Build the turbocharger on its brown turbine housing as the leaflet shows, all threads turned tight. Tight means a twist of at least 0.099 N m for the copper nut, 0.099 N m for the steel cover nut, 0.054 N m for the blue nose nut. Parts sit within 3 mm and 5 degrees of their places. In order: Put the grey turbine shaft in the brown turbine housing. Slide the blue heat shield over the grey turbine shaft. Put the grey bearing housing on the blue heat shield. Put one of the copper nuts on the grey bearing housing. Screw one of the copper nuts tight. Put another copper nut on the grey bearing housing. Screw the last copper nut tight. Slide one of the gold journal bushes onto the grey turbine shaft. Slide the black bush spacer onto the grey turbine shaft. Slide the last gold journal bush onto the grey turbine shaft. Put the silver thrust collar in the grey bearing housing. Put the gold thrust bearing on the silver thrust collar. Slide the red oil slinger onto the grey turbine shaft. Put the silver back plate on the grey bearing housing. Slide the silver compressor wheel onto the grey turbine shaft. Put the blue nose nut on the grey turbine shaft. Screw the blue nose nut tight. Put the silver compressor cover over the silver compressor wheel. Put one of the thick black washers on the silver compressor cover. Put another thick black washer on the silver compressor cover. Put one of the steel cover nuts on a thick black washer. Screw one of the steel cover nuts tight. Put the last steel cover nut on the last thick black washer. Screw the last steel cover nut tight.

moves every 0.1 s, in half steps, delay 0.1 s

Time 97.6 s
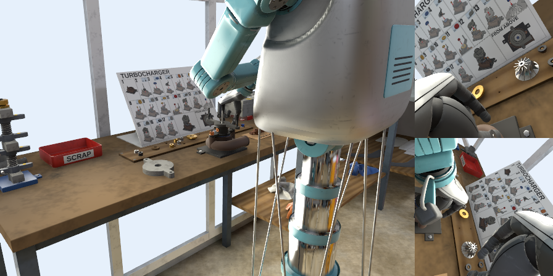C518 R545551577500600500400500503011t515529624i515565625m506544575e636525566 L517580551500600500589500455007t517468624i515436626m506456574e500528478

L499502477e481498492
L494502478t495503501e479496493
L488502481t493502500e479494493
L480500488t492500500e481492494
L478500495t494497499
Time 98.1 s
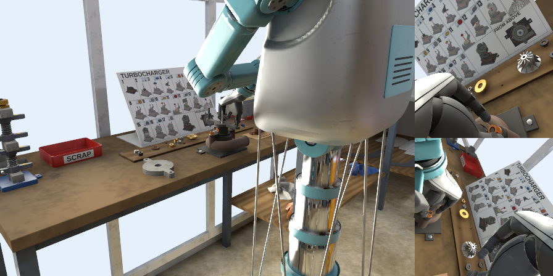C518 R545551577500600500400500503011t515529624i515565625m506544575e636526566 L517580546500600500589500455014t516475625i515436626m506456574e496527476

L481500504t497495499
L486500509t500496499
L491500512t502498500
L497500516t504498500
L504500519t505499500
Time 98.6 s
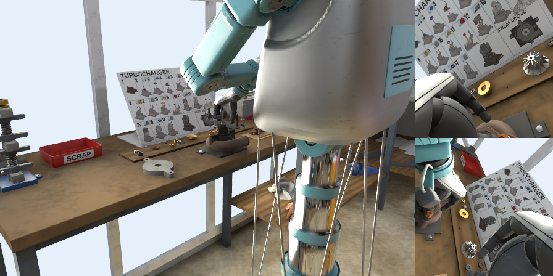C518 R545551577500600500400500503011t515529624i515565625m506544575e636525566 L513580548500600500589500455008t511469624i515436626m506456574e494526476

L509500524t505500500
L516500520t506502500
L525500509t505504501
L522500494t501502501
L514500483t498501500
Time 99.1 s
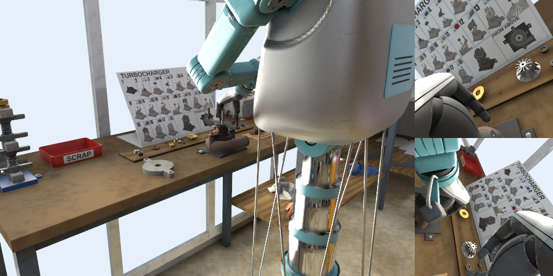C518 R545551577500600500400500503011t515529624i515565625m506544575e636525566 L517580552500600500589500455009t517470624i515436626m506456574e497525479

L505502478t498500500
L500502480
L494502480t495501500
L486502481
L481500486t493499500
